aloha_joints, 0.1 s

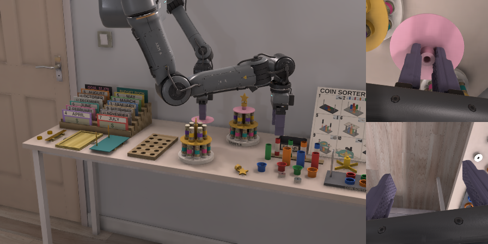R joints 13 -4 -21 89 6 -102 15, 483 -87 286, 0 0 -100, 0 100 0, 94. L joints -1 73 -56 103 -35 -29 96, 205 424 149, 1 0 -100, 3 100 0, 20. Torso joints 787. Base. Camera 309 -1626 824, -9 94 -32, 100 9 -1
[-0.022, 1.271, -0.979, 1.803, -0.616, -0.498, 1.676, 0.21, 0.234, -0.067, -0.371, 1.545, 0.109, -1.789, 0.270, 1.00, 0.787, 0.000, 0.000, 0.000]

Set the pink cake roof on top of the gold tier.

[-0.019, 1.307, -0.961, 1.975, -0.698, -0.591, 1.803, 0.17, 0.234, -0.067, -0.372, 1.545, 0.109, -1.789, 0.270, 1.00, 0.787, 0.000, 0.000, 0.000]
